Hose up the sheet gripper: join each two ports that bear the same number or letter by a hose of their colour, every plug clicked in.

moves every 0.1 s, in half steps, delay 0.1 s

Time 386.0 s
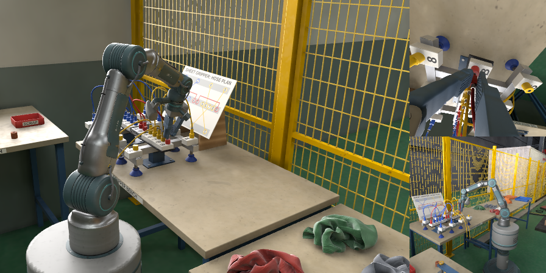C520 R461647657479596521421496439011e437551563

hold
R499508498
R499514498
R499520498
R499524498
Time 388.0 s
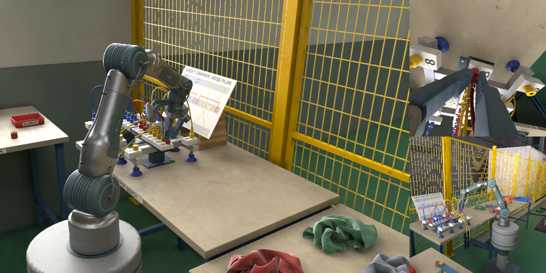C520 R462649657480596521421496439012e438551563

hold
R498492497501500502510
R498492497501500502508
hold
hold
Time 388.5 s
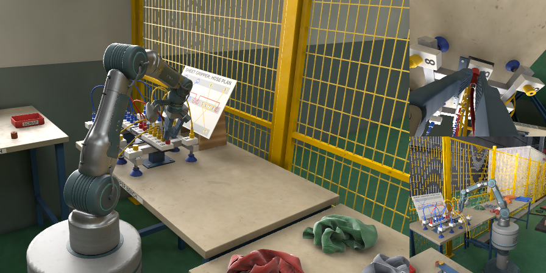C520 R461648657479596521421496439018e438551563

R499498498
R496498495
R501484487500500500504
R514466475502498499500
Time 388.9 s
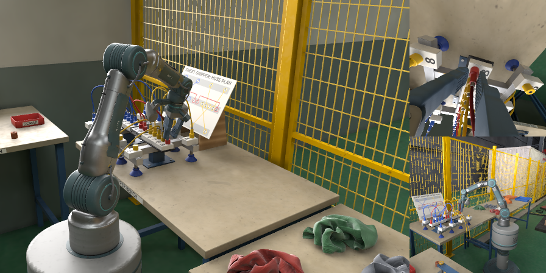C520 R461648657479596521421496439020e437551563

R507446458498514504500
R477434440491542514500
R435438441484566522500
R405456453479580525500
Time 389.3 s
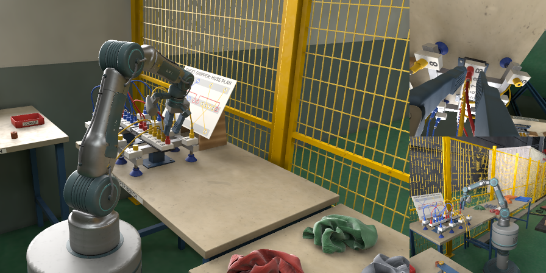C520 R461639650478595521414492449024e435547555

R387480470476584525500
R380494483475582523500
R377504493477578519500
R376512498476574515500
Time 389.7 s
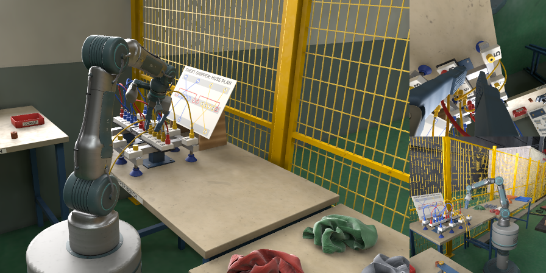C520 R440634643475595520404473505024e426543545

R376524503479570508500
R379534510480562500500
R384546514485554489500
R395558521488546477500
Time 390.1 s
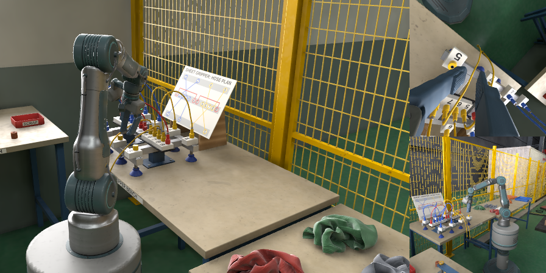C520 R416638643479596517420474554024e420542544

R405568526494538467500
R416574533499530461500
R432566532505522462500
R448552527508516467500
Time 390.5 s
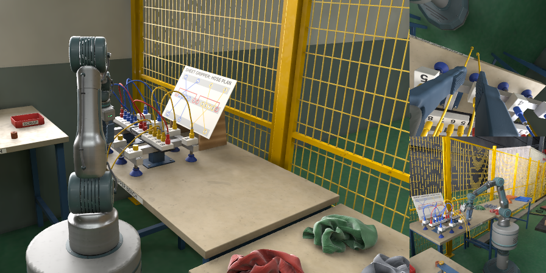C520 R397652649505599514435493575024e411546556

R467530516509510479500
R485512506
hold
hold
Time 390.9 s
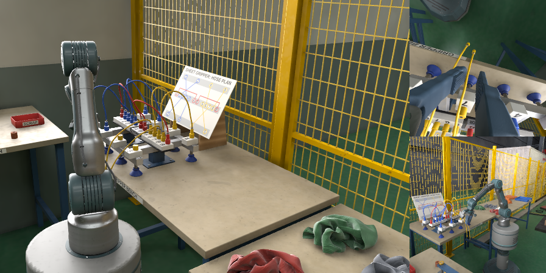C520 R389660653522596517440500580024e403550564

hold
R493526490497500502500
R488558479495500504500
R482590471495498506500
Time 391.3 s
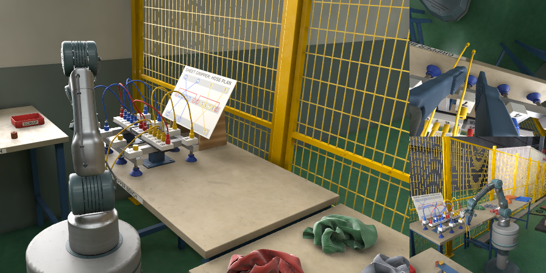C520 R389660653522596517440499580024e403550564

R482604468496498508500
R491612474494500509500
R502610486
R517592503496500505500
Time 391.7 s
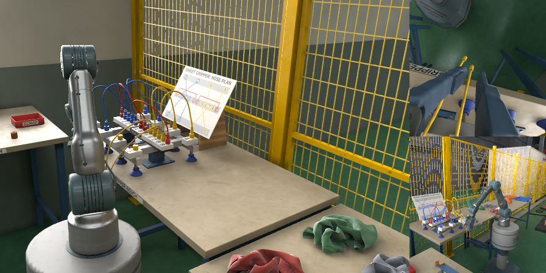C520 R386682647517598513440500580024e400555572

R527568513
R528544519
R522528514
R512512506
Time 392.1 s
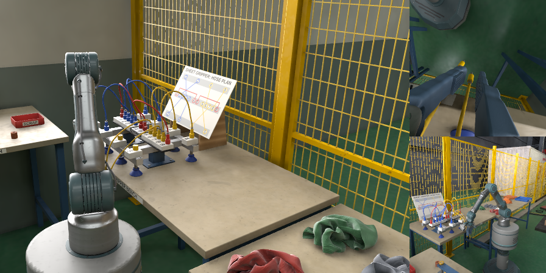C520 R390697649515598510440501580024e400562582

R506502501
hold
hold
hold
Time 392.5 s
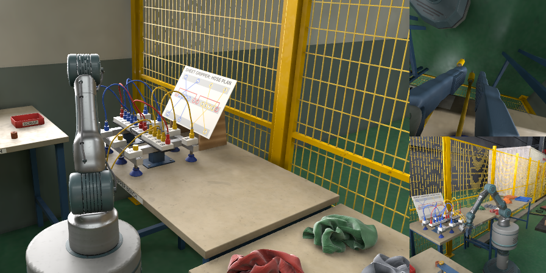C520 R392699650515598511440500580024e400563584

R502504499502500499500
R504512499502500496500
R507516500
R507514500502500496495
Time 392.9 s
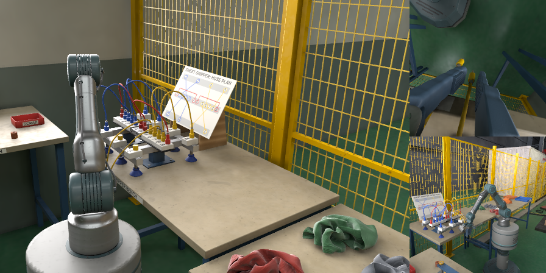C520 R392700650515598511440500580024e400564585

R506508495
R503502493
R501498494
hold
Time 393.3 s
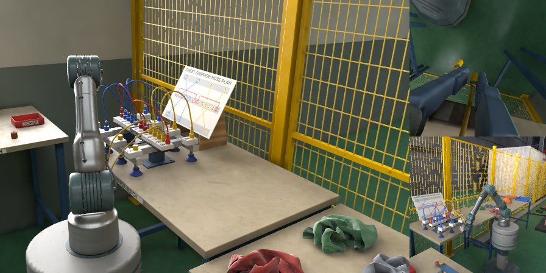C520 R394703650517598512440501580019e399565586

hold
R500498497500500500481
hold
hold
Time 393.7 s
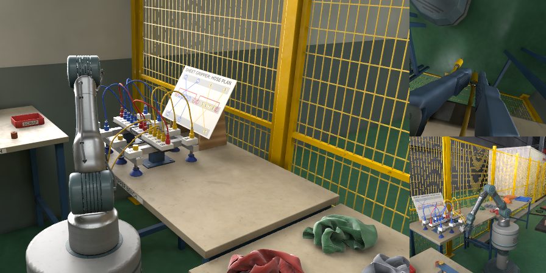C520 R394703650517598512440501580013e400565586

hold
R499496498
hold
hold
hold
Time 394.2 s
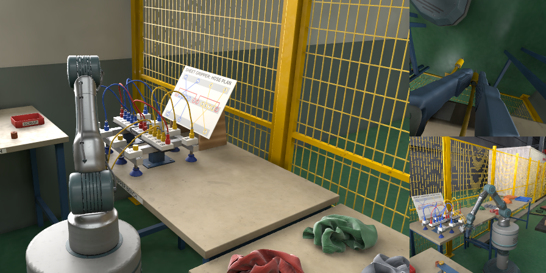C520 R394703650517598512440501580012e400565586

R478486484
R458470466
R455434451501498504500
R473402448499494513500
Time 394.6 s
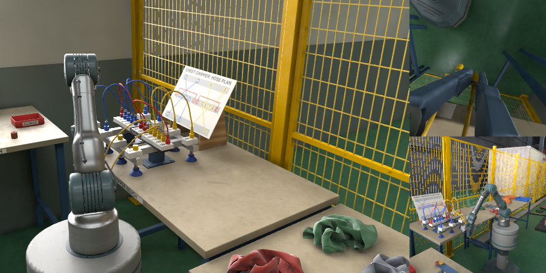C520 R389699646517598512440501580012e398563583

R502380454501486519500
R525376462503480518500
R547380473505476514500
R559382480507472510500
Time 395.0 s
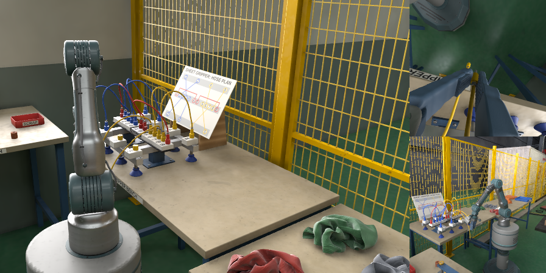C520 R390676638505599516432492573012e405549563

R568386485511468505500
R575388488514464499500
R582392490515462494500
R589398493515460489500
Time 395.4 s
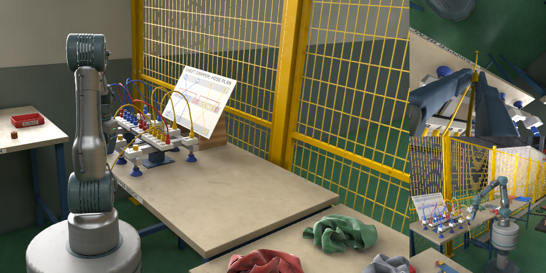C520 R404654635497597524418484554012e415542542

R598408496514456482500
R603426500515456477500
R591462506511462475500
R568500515506474478500
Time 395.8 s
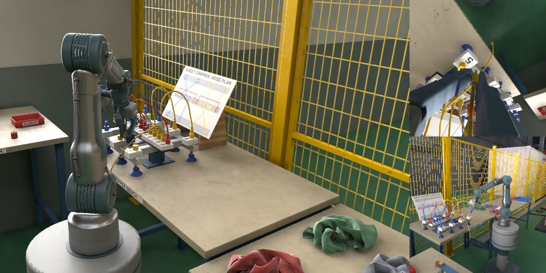C520 R423637635499594534404490526012e418540527

R537524520
R513528515
R502518506
hold
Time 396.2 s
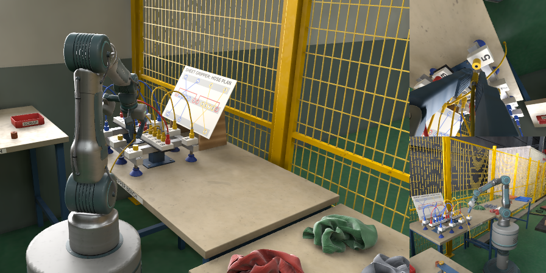C520 R430642639503593535402497518012e419540530

hold
hold
R499504498
R498512497
R498514497
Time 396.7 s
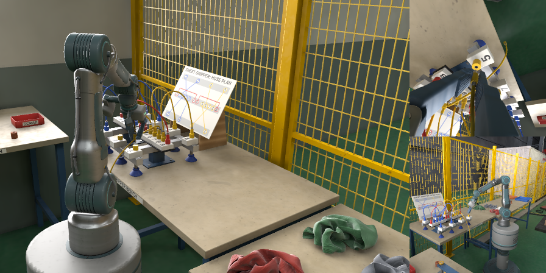C520 R430642639504593536402497518012e419540531

R499510496
R499508496500498500500
R500508497
R499508498
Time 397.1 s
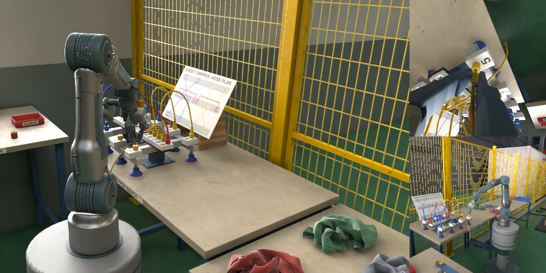C520 R430646639503593536402497518012e419541532

R499510498
hold
hold
hold
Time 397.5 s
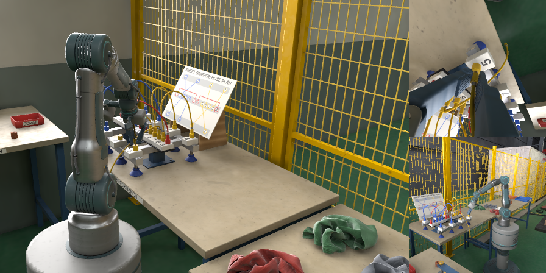C520 R430647639503593536402497517012e419541533

hold
R499506498
R499512498
R499518498
R499522498
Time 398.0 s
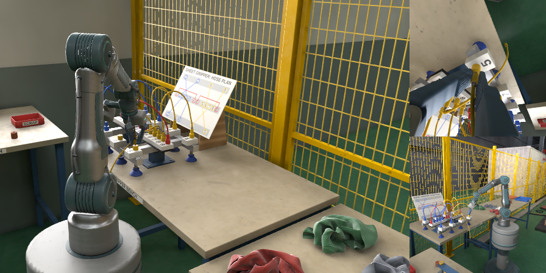C520 R430647639503593536402497517012e419541534

R499522498
hold
hold
R499516498
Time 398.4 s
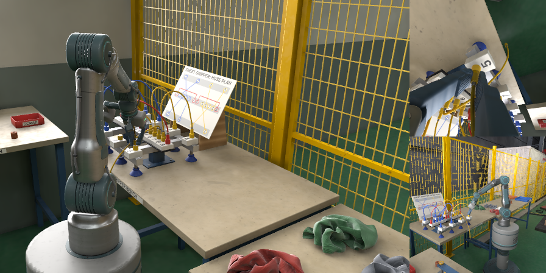C520 R430648639503593536402497517012e419541534

R499510498
R498504497
R498498497
R498494497
R498492497
hold
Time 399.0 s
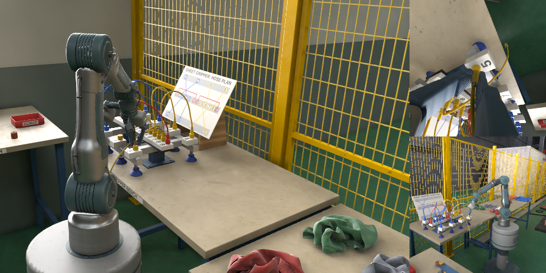C520 R430648639503593536402497517012e419541534

hold
R499492498501500502510
R499492498501500502506
hold
R499494496
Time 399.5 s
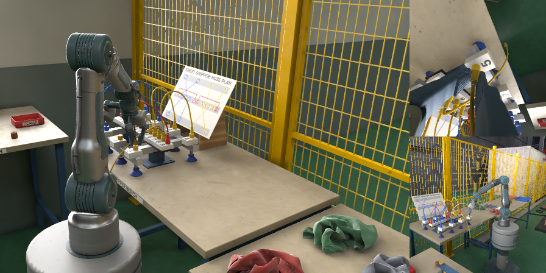C520 R430648639503593536402496517018e419541534

R499486496
R499466498
R499458498
R503474498
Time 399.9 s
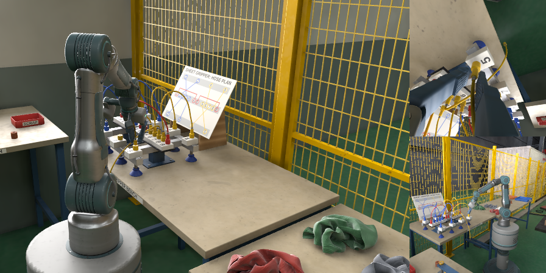C520 R430645639503593536402496517018e419541532

R505492496
hold
R500498497
R500496497502500499482
hold
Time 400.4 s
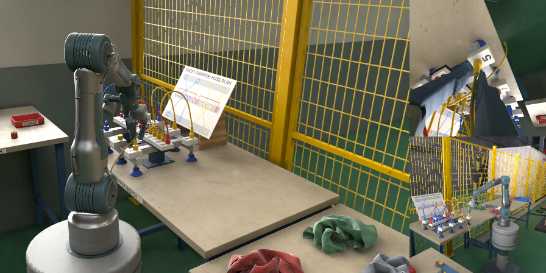C520 R430642639503593536402496517018e419540531

hold
hold
hold
hold
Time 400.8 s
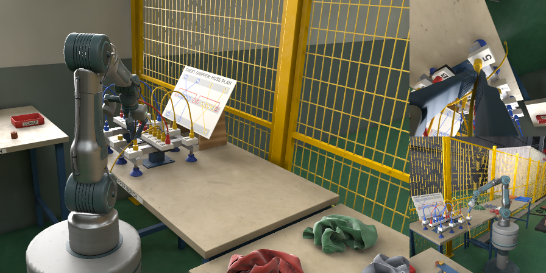C520 R431642639503593536402496517004e419540531

R499498496
R499504496
R499510496
R500514497
R500516497
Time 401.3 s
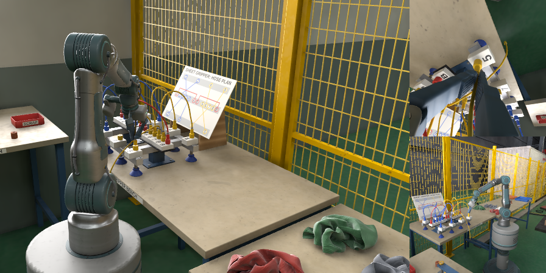C520 R430642639503593537402496517004e419540531

R499518498
R499518496
R499518496
R500518497
